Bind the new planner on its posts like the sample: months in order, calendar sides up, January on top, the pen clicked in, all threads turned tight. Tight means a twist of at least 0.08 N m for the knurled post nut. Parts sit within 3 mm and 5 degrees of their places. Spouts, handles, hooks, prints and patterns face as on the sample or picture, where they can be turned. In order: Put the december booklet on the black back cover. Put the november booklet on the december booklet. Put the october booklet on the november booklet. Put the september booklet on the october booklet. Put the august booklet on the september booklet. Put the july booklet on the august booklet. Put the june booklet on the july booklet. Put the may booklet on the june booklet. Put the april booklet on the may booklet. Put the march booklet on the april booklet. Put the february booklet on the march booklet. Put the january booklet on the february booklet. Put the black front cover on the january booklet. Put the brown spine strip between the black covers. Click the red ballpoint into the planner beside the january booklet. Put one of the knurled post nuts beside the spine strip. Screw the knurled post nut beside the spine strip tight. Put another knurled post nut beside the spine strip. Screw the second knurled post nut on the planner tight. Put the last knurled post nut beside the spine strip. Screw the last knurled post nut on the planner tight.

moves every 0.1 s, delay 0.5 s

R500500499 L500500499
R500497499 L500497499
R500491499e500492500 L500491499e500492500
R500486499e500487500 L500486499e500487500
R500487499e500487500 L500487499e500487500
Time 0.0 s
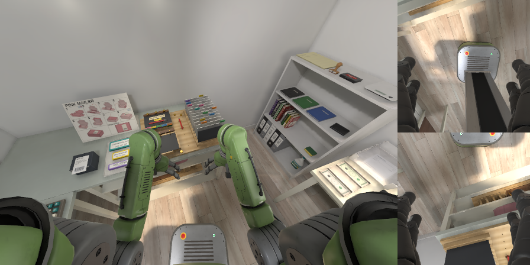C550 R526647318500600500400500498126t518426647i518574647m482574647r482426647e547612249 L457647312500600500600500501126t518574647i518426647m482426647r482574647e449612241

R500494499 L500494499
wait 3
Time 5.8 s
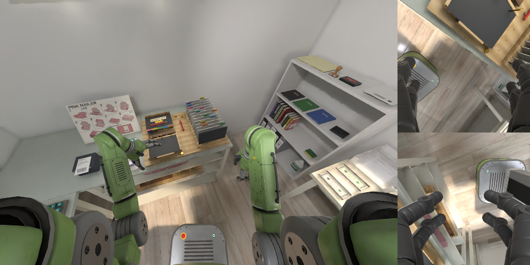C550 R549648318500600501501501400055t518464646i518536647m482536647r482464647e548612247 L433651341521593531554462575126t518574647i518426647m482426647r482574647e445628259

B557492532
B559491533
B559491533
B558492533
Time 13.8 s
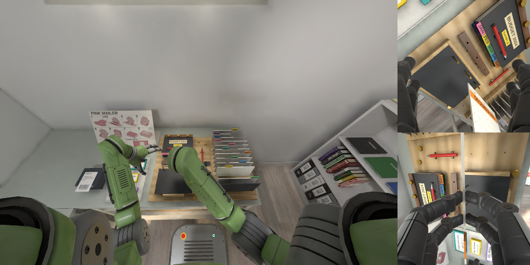C550 R487646322500592540501540408000t518495645i518507645m482507646r482495645e539623254 L434658336521593530553463576126t518574647i518426647m482426647r482574647e447631251

R499518490520500501500
R499520487520500501500
R500523484520500500500
R499524482520500500500
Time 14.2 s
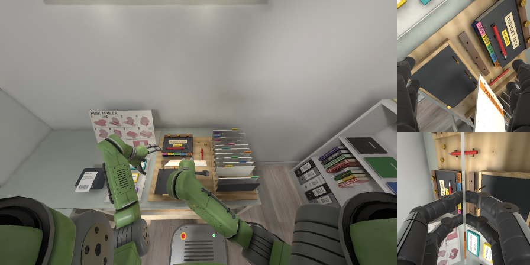C550 R486651323500574567501567426000t518495645i518507645m482507646r482495645e549632245 L434657336521593530553463576126t518574647i518426647m482426647r482574647e447630251

R499526481520500501500
R498526480520500501500
R492526481520500501500
R483525482519500500500
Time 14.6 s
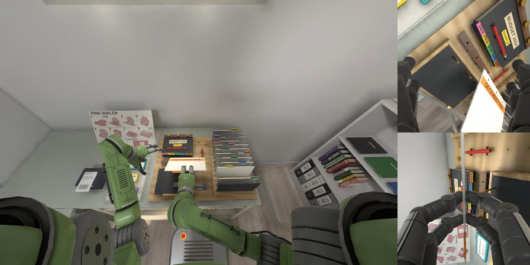C550 R486659319499552585501585448000t518495645i518507645m482507646r482495645e559636242 L434657336521593530553463576126t518574647i518426647m482426647r482574647e447630251

R471523485518500500500
R463520488516500500500
R464516491512499500500
R472514494508499500500
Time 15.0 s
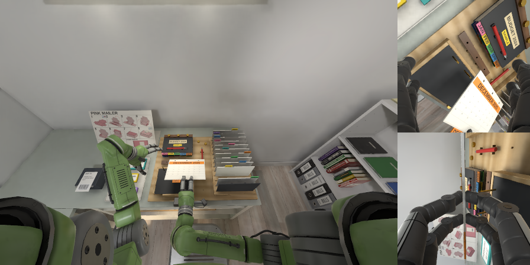C550 R485668312499529596501596472000t518495645i518507645m482507646r482495645e561639244 L434657336521593530553463576126t518574647i518426647m482426647r482574647e447630251

R485514497504500500500
R495514498
R501509499
hold
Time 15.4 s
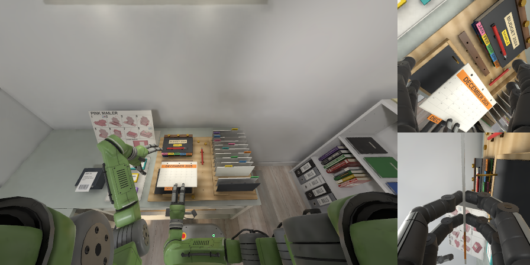C550 R471677306499501600500600499000t518495645i518507645m482507646r482495645e541643245 L434657336521593530553463576126t518574647i518426647m482426647r482574647e447630251

R501500500
hold
hold
R500501499500499500500
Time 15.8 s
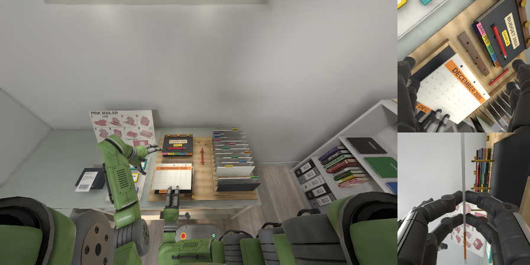C550 R466682305499497600500600503000t518495645i518507645m482507646r482495645e533642245 L434657336521593530553463576126t518574647i518426647m482426647r482574647e447630251

R500503499499499500500
R501505499
R501505499
R501505500
R501505500
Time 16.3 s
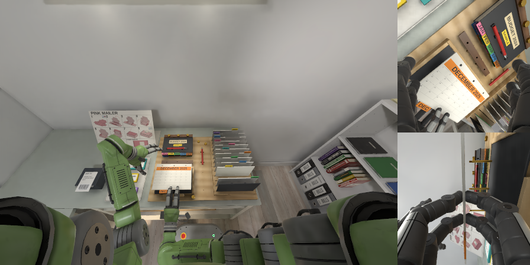C550 R466682305499498600500600502000t518495645i518507645m482507646r482495645e532642245 L434657336521593530553463576126t518574647i518426647m482426647r482574647e447630251

R501506499
R501505499
R500503499
hold
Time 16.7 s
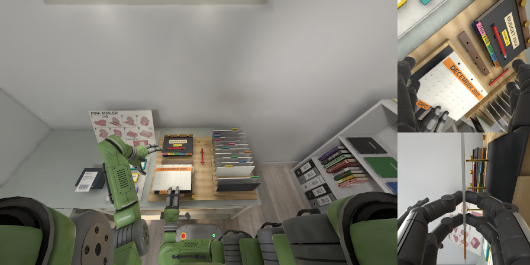C550 R466685305498499600501600501000t518495645i518507645m482507646r482495645e531642245 L434657336521593530553463576126t518574647i518426647m482426647r482574647e447630251

hold
hold
R501500500497499500500
R501502501493499500500
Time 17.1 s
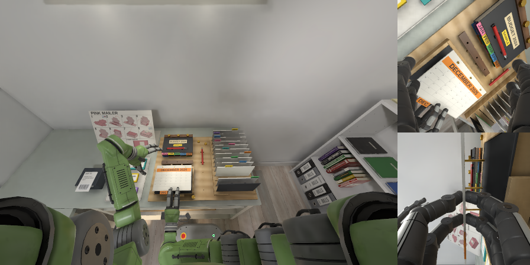C550 R466687305498499600501600501000t518495645i518507645m482507646r482495645e530642245 L434657336521593530553463576126t518574647i518426647m482426647r482574647e447630251

R501503501490500500500
R501504501488500500500t500523485i500466477m500465477r500532478
R501504501489500500500t500508496i500487494m500487494r500512494
R501503501491500500500t500499500i500500501m500500501r500500501
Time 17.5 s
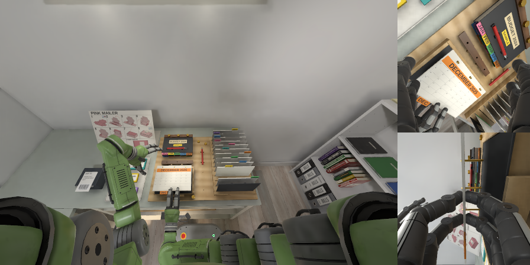C550 R466687305498500600501600500000t518495645i518507645m482507646r482495645e530642245 L434657336521593530553463576126t518574647i518426647m482426647r482574647e447630251

Rt500499500i500501500m500501500r500499500
R500500499t500499500i500502500m500502500r500499500
R501500497499500501500t500499499i500502499m500502499r500499499
R501501496t500499499r500499499
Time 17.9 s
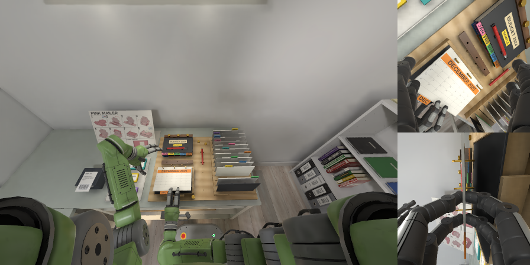C550 R466689306498515599501599485000t518495645i518507645m482507646r482494645e535643245 L434657336521593530553463576126t518574647i518426647m482426647r482574647e447630251

R501502493498500500500
R501504490497500500500
R501504487495500500500
R502504484495500500500t500497500i500503500m500503500r500497500
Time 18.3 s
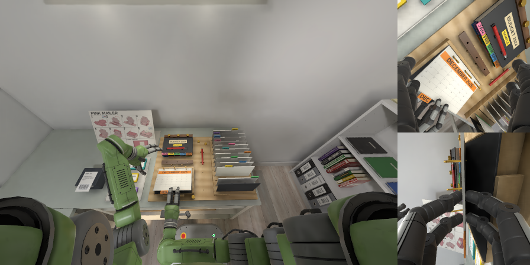C550 R466690306498521598501598479002t518492646i518510646m482510647r482492646e536643245 L434657336521593530553463576126t518574647i518426647m482426647r482574647e447630251

R503503483493500500500t500490501i500510501m500509500r500490501
R506503483491501500500t500484501i500515501m500515500r500484501
R515502489488501500500t500482502i500517501m500517501r500481502
R523500496485500500500t500487501r500486501
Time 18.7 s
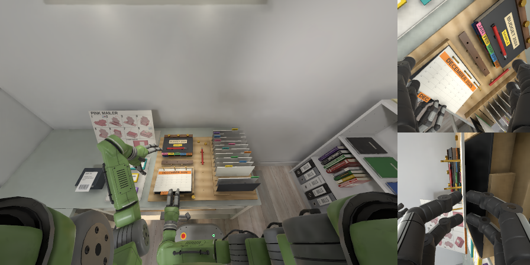C550 R466692303498525597500597475004t518491645i518511645m482511646r482491645e537642245 L434657336521593530553463576126t518574647i518426647m482426647r482574647e447630251

R528498500482500500500
R530497500481500500500
R531497500481500499500m500502500
R530497500482500499500
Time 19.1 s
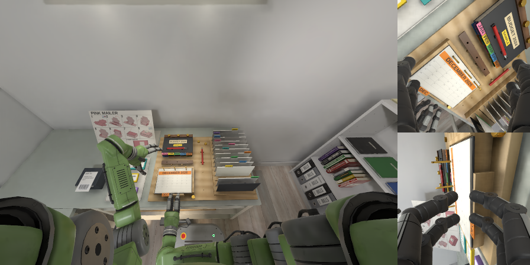C550 R468694296498536593500593464026t518479646i518521646m482520646r482481646e542642245 L434657336521593530553463576126t518574647i518426647m482426647r482574647e447630251

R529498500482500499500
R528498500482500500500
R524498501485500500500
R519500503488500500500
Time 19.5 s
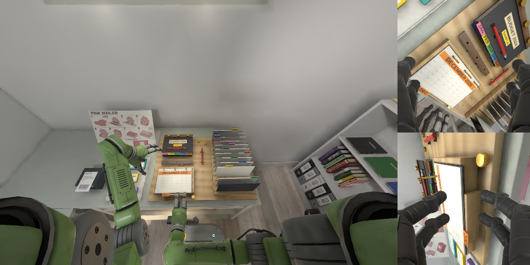C550 R479694295498559581501581441045t518469647i518530647m482530647r482470647e558640245 L434657336521593530553463576126t518574647i518426647m482426647r482574647e447630251

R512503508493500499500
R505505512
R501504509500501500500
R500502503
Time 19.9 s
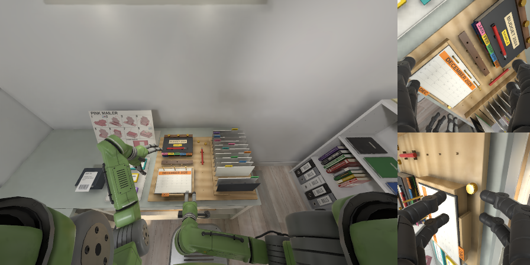C550 R490693295498576564501564424045t518469647i518530647m482531647r482470647e567638242 L434657336521593530553463576126t518574647i518426647m482426647r482574647e447630251

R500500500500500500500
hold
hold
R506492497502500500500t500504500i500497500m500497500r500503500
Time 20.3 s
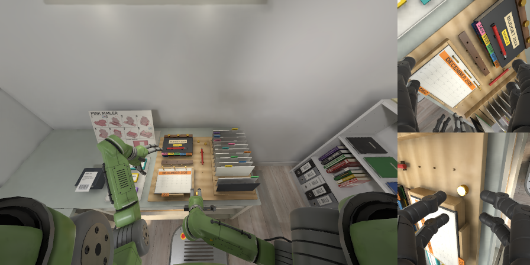C550 R495695298498583555502555417045t518469647i518530647m482531647r482470647e568637238 L434657336521593530553463576126t518574647i518426647m482426647r482574647e446630251

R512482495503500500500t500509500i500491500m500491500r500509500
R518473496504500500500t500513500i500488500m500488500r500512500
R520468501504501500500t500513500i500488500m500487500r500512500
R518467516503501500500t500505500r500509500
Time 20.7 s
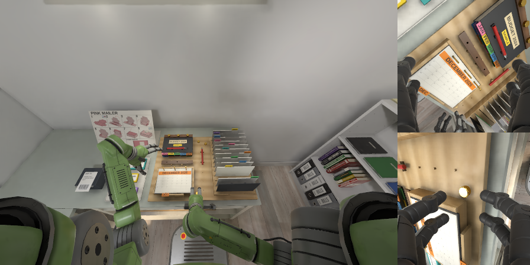C550 R495695299498584555501555416045t518469647i518530647m482531647r482470647e568637238 L434657336521593530553463576126t518574647i518426647m482426647r482574647e447630251

R513468533t500510496i500486495m500486495r500514495
R508471543t500503500i500498500m500498500r500502500
R505473546t500505498i500494498m500494498r500506498
R504475548t500512495i500483492m500482492r500517492
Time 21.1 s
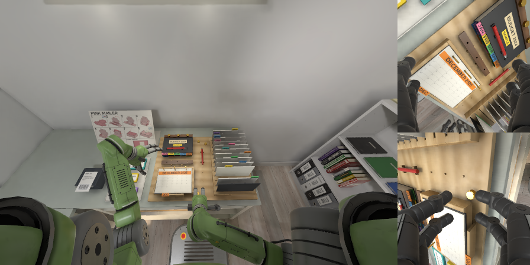C550 R502685298498581559501559419023t518482647i518520647m482521647r482480647e575633236 L434657336521593530553463576126t518574647i518426647m482426647r482574647e447630251

R505475549500500499500t500501500i500499500m500499500r500501500
R506475548499500499500t500507498i500490496m500489496r500510496
R508475548498500500500t500495503i500507504m500506504r500494504
R511478547497500500500
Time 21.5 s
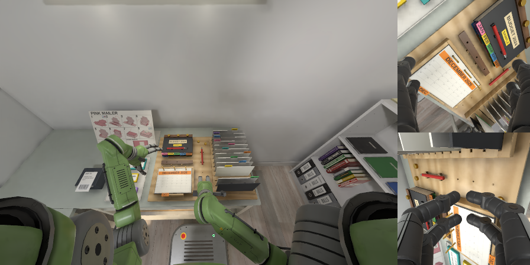C550 R505674312498580559501559420008t518488646i518512645m482512645r482488645e570633231 L434657336521593530553463576126t518574647i518426647m482426647r482574647e446630251

R516480547495500500500t500495502
R521483546492500499500r500497501
R526486545490501499500
R531491544488501500500m500501500
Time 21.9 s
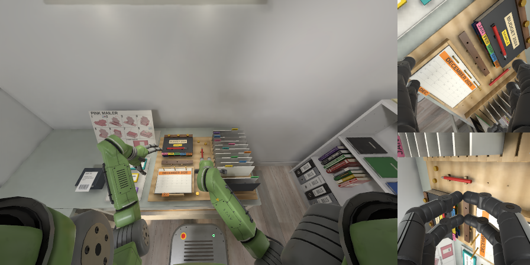C550 R508663335499582558501558418000t518493645i518506643m482506644r482493644e552634240 L434657336521593530553463576126t518574647i518426647m482426647r482574647e447630251

R535495541486500500500
R539497539484500499500
R540499537483500499500
R540500536483500500500
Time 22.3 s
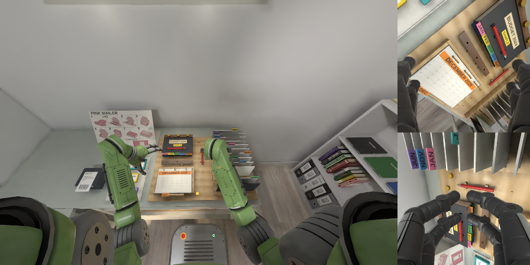C550 R517656355499588548501548412008t518488646i518512646m482512647r482488647e543630259 L434657336521593530553463576126t518574647i518426647m482426647r482574647e447630251

R539502533484500500500
R535505526486500499500
R529510517488500499500
R520513507492500499500
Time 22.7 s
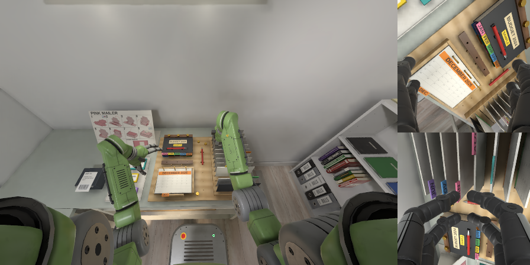C550 R532655372500596526501526404008t518488647i518512646m482512647r482488647e543620283 L434657336521593531553463576126t518574647i518426647m482426647r482574647e447630251

R513513499496500500500
R506508496
R502503497500500499500
R500500499500500499500
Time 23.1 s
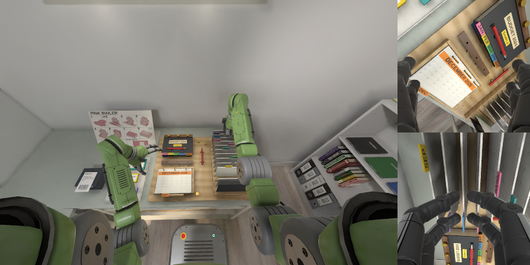C550 R547658382499600504502504400008t518488647i518512646m482512647r482488647e548607303 L434657335521593530553463576126t518574647i518426647m482426647r482574647e447630250

hold
hold
R499508499
R498515499
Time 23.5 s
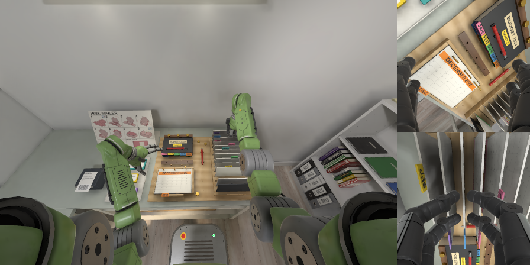C550 R550662382500600500502500400008t518488647i518512646m482512647r482488647e549606305 L434657335521593531553463576126t518574647i518426647m482426647r482574647e447630250

R498517499
R499514500
R500512499
R500510499
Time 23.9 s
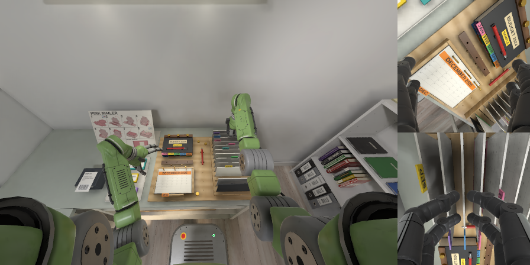C550 R550663383500600500502500400008t518488647i518512646m482512647r482488647e549607305 L434657335521593530553463576126t518574647i518426647m482426647r482574647e447630250

R500506499
hold
hold
Rt500503500i500498500m500497500r500502500
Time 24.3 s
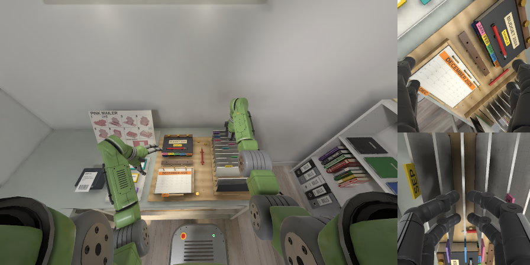C550 R550670383500600500502500400008t518488647i518512646m482512647r482488647e549609305 L434657335521593530553463576126t518574647i518426647m482426647r482574647e447630250

Rt500505500i500496500m500494500r500504500
hold
Rt500505500i500495500m500494499r500504500
Rt500501500i500495500m500499499r500499500
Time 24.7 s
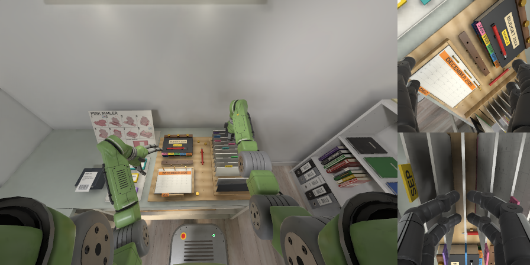C550 R550671383500600501502501400008t518488647i518512646m482512647r482488646e549610306 L434657336521593531553463576126t518574647i518426647m482426647r482574647e447630251

Rt500506497i500492497m500490496r500507497
Rt500519490i500475485m500472484r500525486
Rt500530480i500461470m500458469r500540471
Rt500533477i500458465m500456464r500543466
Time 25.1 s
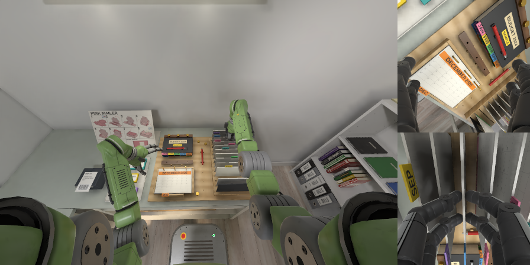C550 R550671383500600501502501400001t518492647i518509647m482509647r482492646e549610305 L434657336521593530553463576126t518574647i518426647m482426647r482574647e447630251

Rm500456464
Rt500531478r500541467
R500495498
R500485498
R496474499
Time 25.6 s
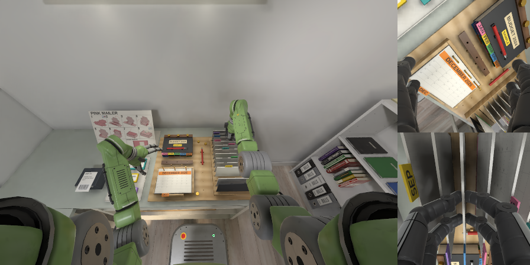C550 R550671383500600501502501400000t518494646i518506646m482506646r482494645e549610306 L434657336521593530553463576126t518574647i518426647m482426647r482574647e447630251

R489468498
R475469497502501500500
R459476496503501501500
R449482495503500501500
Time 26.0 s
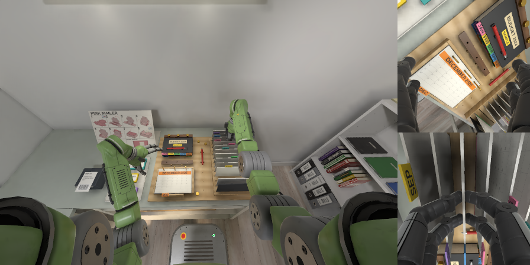C550 R549670383500600500502500400000t518494646i518506646m482506646r482494645e549609305 L434657336521593530553463576126t518574647i518426647m482426647r482574647e447630250

R446483496503500500500
R446484496503500500500
R447484496503500500500
R447483495504500500500e476491499
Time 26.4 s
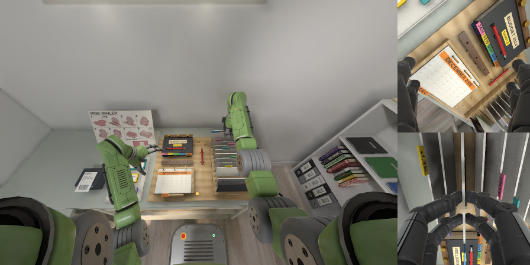C550 R539657382500600503501503400000t518494646i518506646m482506646r482494645e544606304 L434657335521593530553463576126t518574647i518426647m482426647r482574647e446630250

R447483495504500501500
R447483495504500501500
R448485494505500501500
R456491488509500500500
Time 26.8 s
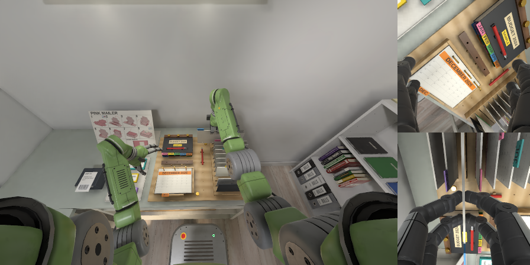C550 R517650381500600507501507400000t518494646i518506646m482506646r482494645e534605303 L434657335521593530553463576126t518574647i518426647m482426647r482574647e447630250

R468501479514499500500
R481509473518500501500
R492512470520500501500
R497515470520500501500
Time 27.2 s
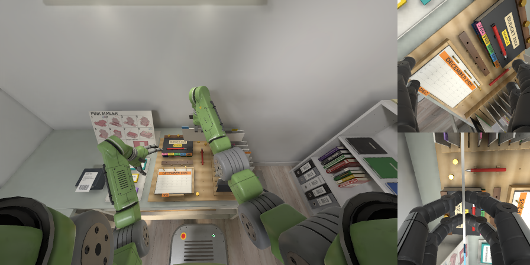C550 R494645380500599514501514401000t518494646i518506646m482506646r482494645e524602302 L434658335521593530553463576126t518574647i518426647m482426647r482574647e447630250

R497516471519500500500
R497517470519500500500
R497517469519500500500
R497517466519500500500
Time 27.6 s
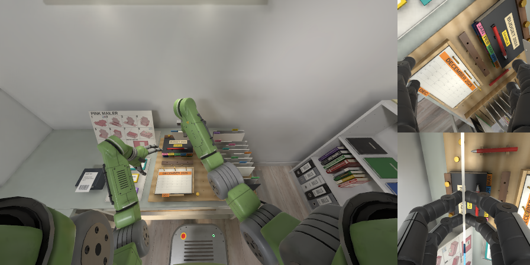C550 R485647371500593537501537407000t518494646i518506646m482506646r482494645e523616286 L435658335521593530553463576126t518574647i518426647m482426647r482574647e447630250

R497517462520500501500
R498517458520500501500
R499517456519500500500
R499518453519500500500
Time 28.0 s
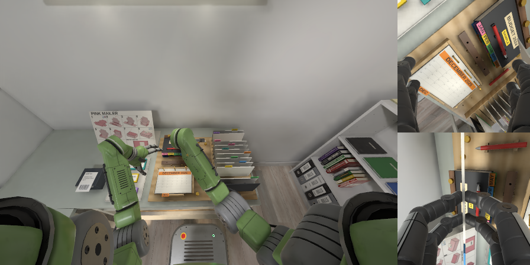C550 R483653361499581558501558419000t518494646i518506646m482506646r482494645e528627271 L434658336521593530553463576126t518574647i518426647m482426647r482574647e447630251

R499519451519500501500
R499519448520500501500
R500519448520500500500
R495519450519500500500
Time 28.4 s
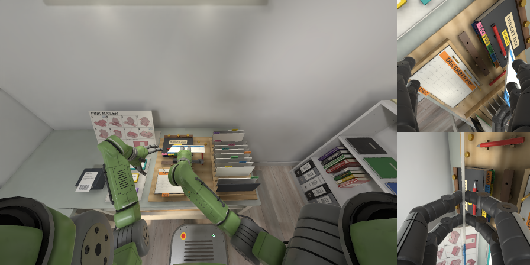C550 R482660343499559581501581441000t518494646i518506646m482506646r482494645e544638249 L434658336521593530553463576126t518574647i518426647m482426647r482574647e447630251

R487520455519501500500
R475519466518501501500
R464519477516500500500
R463517487513500500500
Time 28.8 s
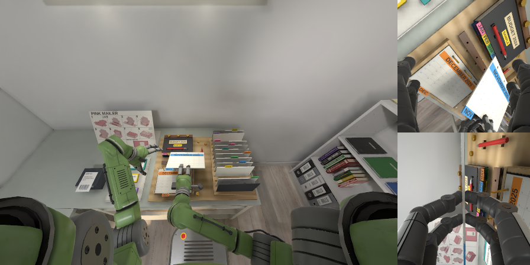C550 R481667322498534594501594466000t518494646i518506646m482506646r482494645e556641243 L434658336521593530553463576126t518574647i518426647m482426647r482574647e447630251

R468514493509500500500
R480513496505500500500
R492514498
R500512499500500500500
